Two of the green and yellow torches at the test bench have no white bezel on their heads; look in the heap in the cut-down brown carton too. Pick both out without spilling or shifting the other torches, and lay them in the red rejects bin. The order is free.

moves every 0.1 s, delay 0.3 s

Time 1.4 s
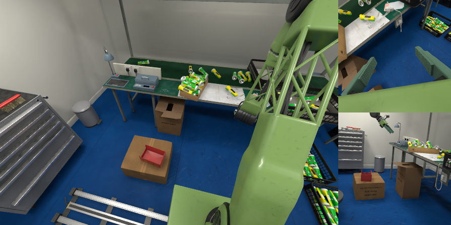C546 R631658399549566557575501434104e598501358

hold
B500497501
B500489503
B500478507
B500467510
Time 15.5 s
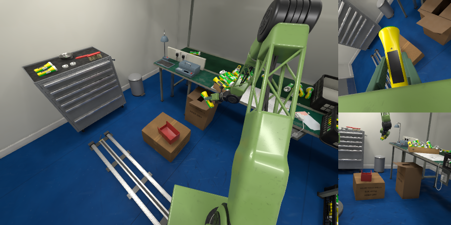C546 R578668454450565557586538533035e600520376

B501502514
hold
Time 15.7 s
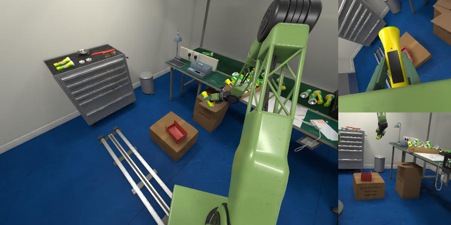C546 R578668454449565557586538533035e599520376

hold
hold
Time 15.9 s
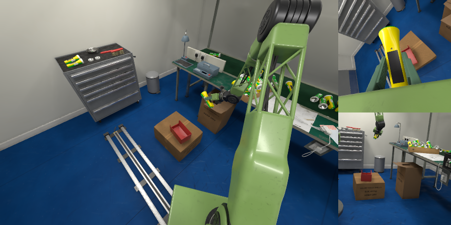C546 R578668454450565557586538533035e597520377

hold
R496510503
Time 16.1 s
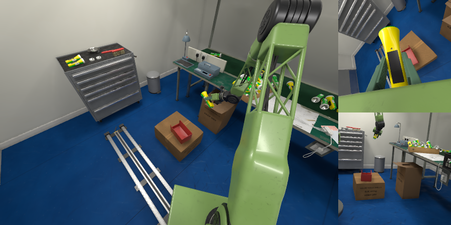C546 R578668454449564557586538533035e596520378

R491522507500499499500
R486535511500498498500
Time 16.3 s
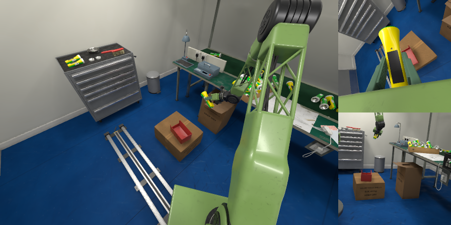C546 R578668454449564557586538533035e597520377

R483541512500497498500
R481546513500497498500
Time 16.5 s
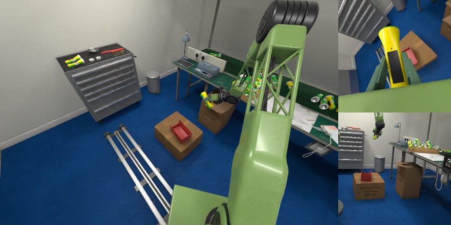C546 R577671455449565557586538533035e596521379

R481548514500498498500
R481547514500498498500
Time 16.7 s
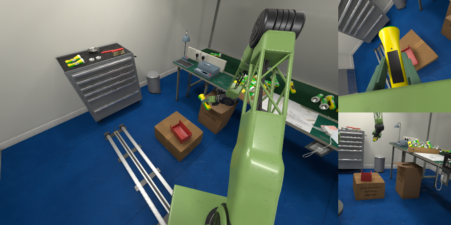C546 R573680457449565556586537535035e595527384

R481547514500497497500
R482547514500497497500
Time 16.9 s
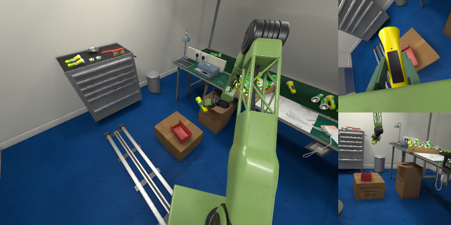C546 R569690460449566555586536537035e593536390

R481547514500498498500
R481547513500498498500
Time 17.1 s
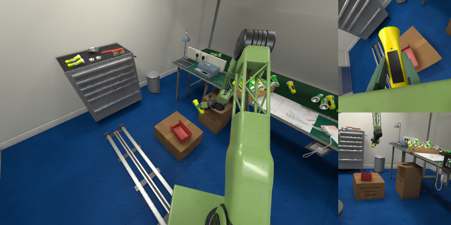C546 R565701463449567553586534539035e590545397

R481546513500498498500
R481547514499498498500
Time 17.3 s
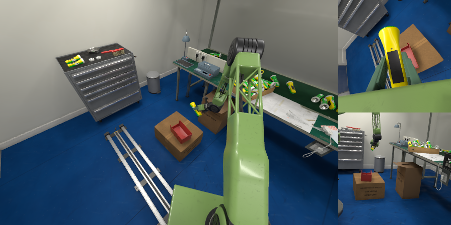C546 R561711467449568552585533541035e587554402

R481547514500497497500
R481547514500497497500
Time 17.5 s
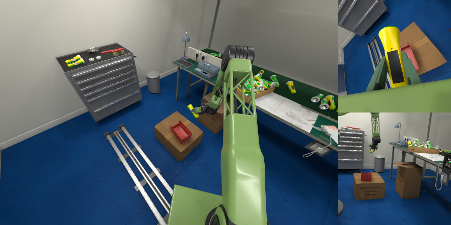C546 R556722470449569551585531542035e584564407

R483547513500498498500
R483548513500498498500
